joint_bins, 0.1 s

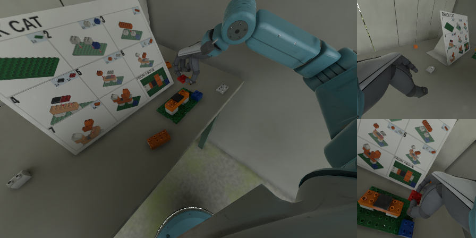R joints 98 61 -60 118 75 -71 45, 592 -203 66, -5 23 -97, 97 26 1, 16, tips 17 25 107, 18 67 109, 6 45 63. L joints 101 131 -81 123 145 -52 -6, 378 414 93, 6 -70 -71, -100 -9 0, 34, tips 15 -13 124, 15 -80 125, 6 -44 74. Torso joints 55. Base. Camera 263 -31 339, 53 -25 -81, -43 -90 0

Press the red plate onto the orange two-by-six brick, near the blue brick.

126 131 129 134 133 130 122 3 128 128 128 128 128 128 128 128 128 128 128 128 128 128 128 128 90 128 128 128 128 128 128 128 128 128 128 128 128 128
